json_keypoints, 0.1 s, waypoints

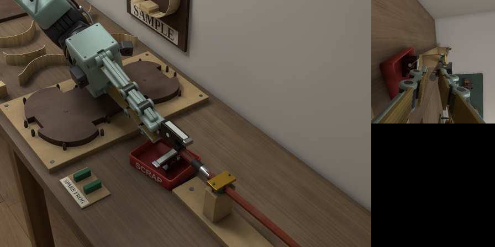R 955 -169 75, 0 -98 -18, -24 -17 96, 24. Camera 548 -731 657, 50 58 -64, 78 -62 5
{"arm": {"points": [955.1, -50.8, 96.5, 960.1, -165.2, 54.5, 949.8, -172.6, 96.5]}}

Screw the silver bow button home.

{"arm": {"points": [954.6, -50.2, 96.8, 949.2, -164.6, 54.8, 961.2, -172.0, 96.4]}}
